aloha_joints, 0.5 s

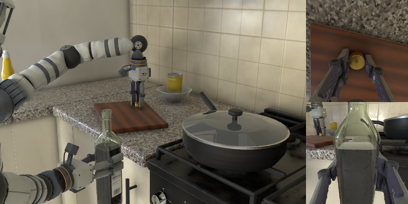R joints 115 35 53 132 -44 50 128, 404 53 7, 57 82 0, 82 -57 0, 61. L joints 150 60 50 60 -72 -99 31, 425 514 40, 0 0 -100, 59 -81 0, 31. Torso joints 404. Camera 614 -857 449, -9 95 -28, 100 10 1
[2.615, 1.049, 0.881, 1.054, -1.259, -1.720, 0.537, 0.26, 2.014, 0.617, 0.923, 2.299, -0.774, 0.875, 2.230, 0.50, 0.404]

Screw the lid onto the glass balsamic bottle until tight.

[2.692, 1.000, 0.885, 1.074, -1.227, -1.795, 0.636, 0.01, 2.015, 0.618, 0.924, 2.301, -0.774, 0.876, 2.230, 0.42, 0.404]
